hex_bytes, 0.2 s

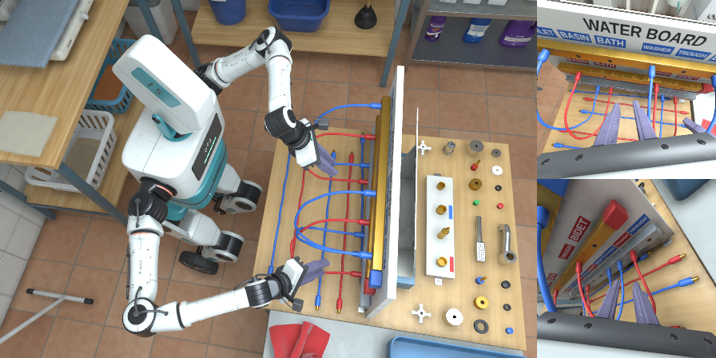R 60 1229 283, 68 63 39, -38 75 -54, 28. L 94 1051 530, 52 85 -6, 10 -13 -99, 28. Base. Camera 2159, -7 90 43, 100 8 0

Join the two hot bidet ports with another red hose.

7858A57B36E27DE98EC856835C6831855715621C82800800800
